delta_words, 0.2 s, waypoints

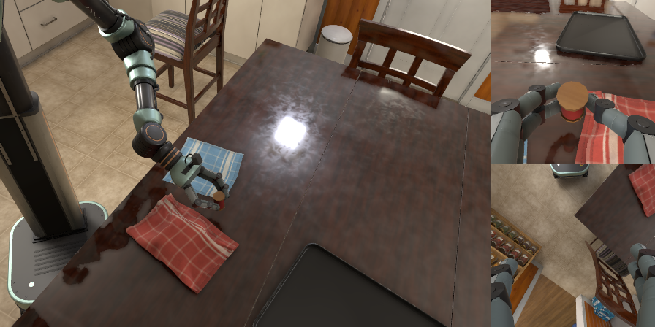R -428 364 235, 0 100 0, 94 0 34, 126, tips 0 -75 146, 12 74 147, -12 74 147. L 16 802 576, 79 47 -40, -45 0 -89, 24, tips 0 21 145, 12 -19 146, -12 -21 146. Camera 1812, 8 75 66, 99 -11 0

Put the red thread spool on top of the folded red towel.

R right 0 L left 42 down 1 near 35 cw 6 close 15t500491497i500505499m500508498
